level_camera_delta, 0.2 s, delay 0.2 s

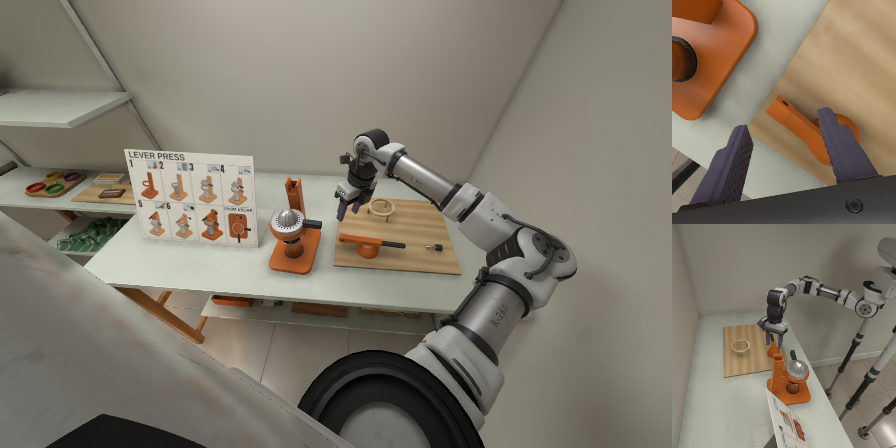R 36 472 483, -20 98 3, 74 13 66, 52. Camera 623, 0 73 68, 100 0 0

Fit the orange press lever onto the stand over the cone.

R522522487515446507500
